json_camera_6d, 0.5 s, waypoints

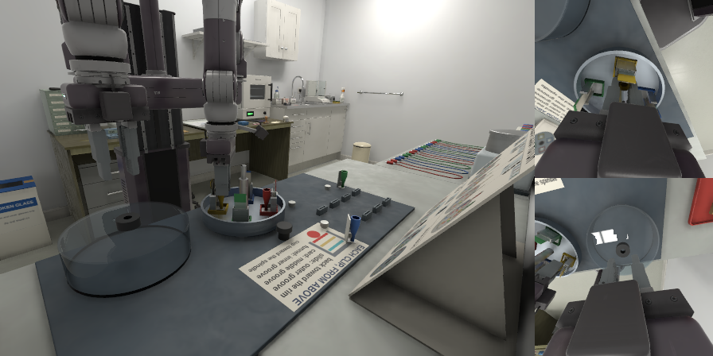R -231 -15 401, -3 94 34, -70 22 -68, 28. L -104 24 608, -3 94 34, 1 -34 94, 18. Base. Camera 1129, 3 -94 -34
{"right": {"position": [-0.231, -0.015, 0.401], "rotation": [0.712, 0.261, -0.651, -0.701, 0.220, -0.678], "gripper": 0.028}, "left": {"position": [-0.104, 0.024, 0.608], "rotation": [-0.999, -0.032, -0.004, 0.008, -0.337, 0.941], "gripper": 0.018}, "base": [0.000, 0.000, 0.000]}

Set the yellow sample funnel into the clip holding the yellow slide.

{"right": {"position": [-0.231, -0.015, 0.401], "rotation": [0.712, 0.261, -0.651, -0.701, 0.219, -0.679], "gripper": 0.028}, "left": {"position": [-0.104, 0.024, 0.608], "rotation": [-0.999, -0.032, -0.003, 0.008, -0.336, 0.942], "gripper": 0.028}, "base": [0.000, 0.000, 0.000]}
